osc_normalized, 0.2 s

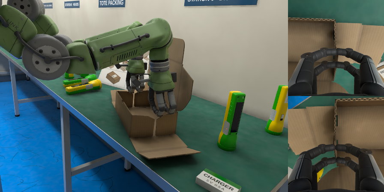R 500 -129 81, 15 0 -99, 0 100 0, 0, tips 19 -8 130, 18 6 130, -18 7 130, -18 -7 130. L 479 138 70, 1 0 -100, 0 100 0, 0, tips 19 6 129, 18 -4 128, -18 -6 129, -18 5 128. Base. Camera 222 -737 355, 31 90 -31, 95 -30 7

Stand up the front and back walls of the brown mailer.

[-0.109, -0.018, 0.019, 0.007, 0.184, 0.005, 0.88, 0.000, -0.011, 0.003, 0.000, 0.008, 0.001, 0.000, 0.013, 0.005, 0.000, -0.014, 0.004, 0.000, 0.000, 0.000, 0.000, 0.000, 0.000, 1.00, 0.000, 0.000, 0.000, 0.000, 0.000, 0.000, 0.000, 0.000, 0.000, 0.000, 0.000, 0.000, 0.000, 0.000, 0.000]
